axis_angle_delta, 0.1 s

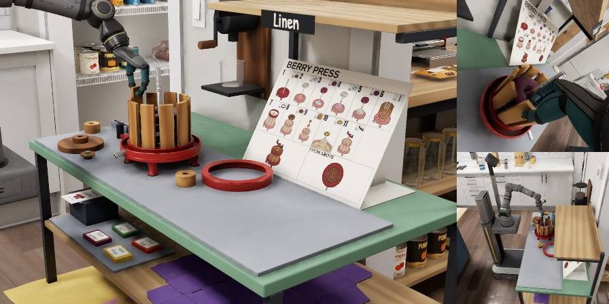R 464 -69 196, -2 3 -100, 37 -93 -4, 7, tips 13 29 105, 17 49 106, 4 48 106. Base. Camera -361 -1557 558, 57 76 -30, 80 -60 0

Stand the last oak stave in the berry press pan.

position: 0.1 0.0 -0.7; rotation: 0.34 -0.94 0.05 0.3; gripper: 0.0; thumb: 0.0 0.5 -0.2; index: 0.1 -0.2 -0.1; middle: 0.0 -0.2 -0.2
base: 0.0 0.0 0.0
